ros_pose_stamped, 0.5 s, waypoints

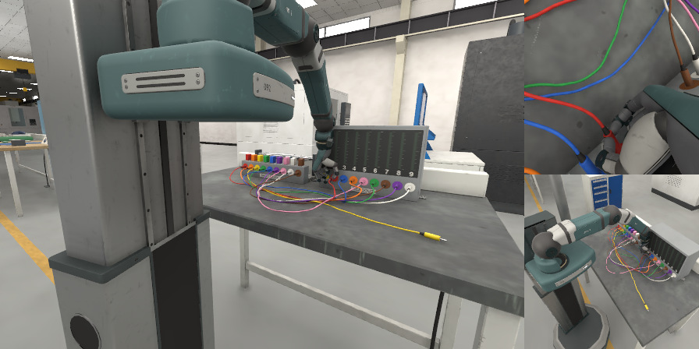R 196 658 43, 63 15 -76, -78 18 -61, 0, tips 18 36 107, 19 57 108, 6 45 63. Base. Camera 261 -334 260, -34 92 -20, 94 35 0
pose: {position: {x: 0.1956, y: 0.6576, z: 0.0427}, orientation: {x: -0.621, y: 0.704, z: -0.161, w: 0.304}}
gripper: {position: 0.0000}
thumb: {thumb_x: 0.0182, thumb_y: 0.0356, thumb_z: 0.1065}
index: {index_x: 0.0187, index_y: 0.0566, index_z: 0.1077}
middle: {middle_x: 0.0063, middle_y: 0.0446, middle_z: 0.0626}
base: {forward: 0.0000, left: 0.0000, turn_left: 0.000}

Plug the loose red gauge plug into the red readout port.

pose: {position: {x: 0.1976, y: 0.6648, z: 0.0437}, orientation: {x: -0.621, y: 0.705, z: -0.159, w: 0.305}}
gripper: {position: 0.0003}
thumb: {thumb_x: 0.0212, thumb_y: 0.0604, thumb_z: 0.0896}
index: {index_x: 0.0245, index_y: 0.0336, index_z: 0.0887}
middle: {middle_x: 0.0062, middle_y: 0.0446, middle_z: 0.0625}
base: {forward: 0.0001, left: 0.0000, turn_left: 0.000}
